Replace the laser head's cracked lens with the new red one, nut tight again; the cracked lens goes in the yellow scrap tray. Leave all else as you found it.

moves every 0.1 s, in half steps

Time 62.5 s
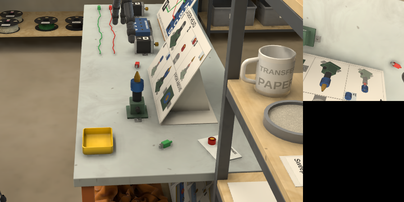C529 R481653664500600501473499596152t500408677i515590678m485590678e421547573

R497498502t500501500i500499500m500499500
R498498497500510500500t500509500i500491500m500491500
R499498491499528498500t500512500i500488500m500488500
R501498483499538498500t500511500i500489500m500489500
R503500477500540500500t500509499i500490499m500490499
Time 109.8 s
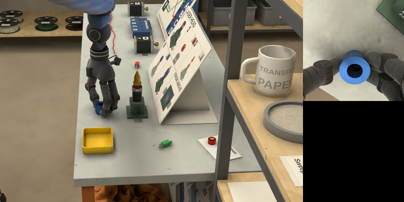C529 R462707620500600500565500424033t500472676i515527678m485527678e431571530

Ri500487496
R498498501
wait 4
Rt500512496i500489496m500490497
Rt500505499i500495499m500496499
Rt500499500i500501500m500501500
Rt500498500i500502500m500502500
Rt500497500i500503500m500503500
Rt500496500i500504500m500504500
Rt500496500i500505500m500505500
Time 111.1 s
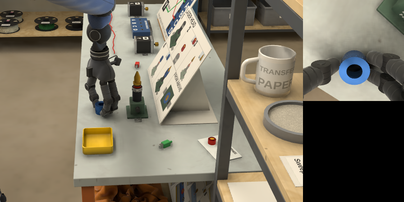C529 R462707620500600500565500424040t500468677i515530678m485530678e431571530

Rt500498500m500503500
Rt500499500
hold
hold
R498480501
R498460501
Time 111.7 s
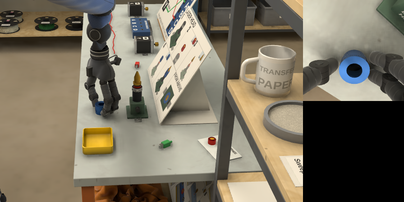C529 R462706620500600500565500424046t500465677i515533678m485533678e431570530

R504440502500504500500
R515424502499506498500
R529416501497506499500e493462500
R542412503498506501500e496460505
R551414504497506499500e500460512
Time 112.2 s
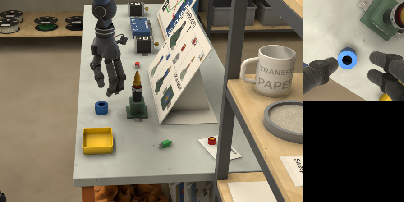C529 R468686620501600500561499421046t500465677i515533678m485533678e428561529

R556418503497506499500e504460518
R560424503497506499500
R565430503497508499500
R558450502497508499500
R549468503499506498500e512474528
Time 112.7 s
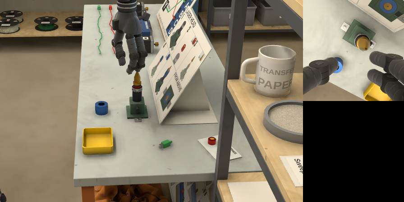C529 R486667620501600498556498417046t500465677i515533678m485533678e430552534

R533490504499506498500e509476523
R516504504499506498500e509486518
R503508501e505498509
R500502500
R498498501499500498500
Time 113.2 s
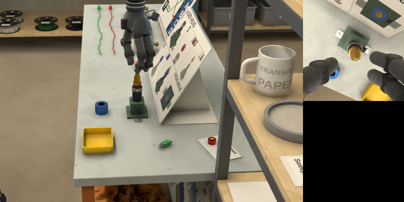C529 R491667620501600498553498415046t500465677i515533678m485533678e431548538

hold
R498498504t500504500i500495500m500496500
R498510504t500505500m500495500
R496526505t500505500i500495500m500495500
R498536504t500505500i500495500m500495500
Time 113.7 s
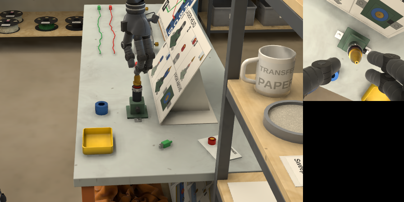C529 R491670621501600497553497415037t500470677i515529678m485529678e432549539

R499538503t500505500i500495500m500495500
R497530502t500502500i500498500m500498500
R495522503t500506499i500495499m500495499
R497508502t500502499i500498499m500498499
Rt500506498i500495498m500495498
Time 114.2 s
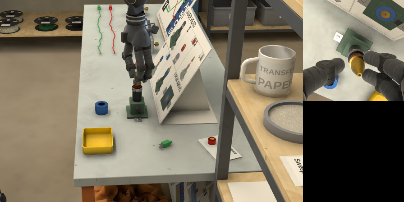C529 R491678621502600497553497415025t500476676i515523678m485524678e434553540

Rt500499501i500500501m500500501
Ri500501501m500501501
Rt500501501i500499501m500499501
Rt500504500i500495500m500495500
Rt500505500
Rt500505500i500495500m500495500
